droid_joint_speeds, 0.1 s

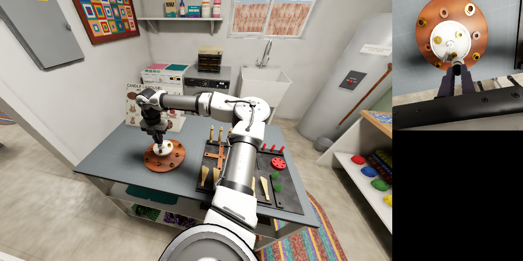R joints 17 107 -91 102 -74 86 85, 647 291 983, 0 0 -100, 0 -100 0, 14. Torso joints 642. Base. Camera 252 18 1441, 73 16 -66, 21 -98 0

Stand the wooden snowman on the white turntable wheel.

[-0.07, -0.02, -0.03, -0.09, -0.02, 0.00, -0.03, 1.00, 0.000, 0.000, 0.000, 0.00]
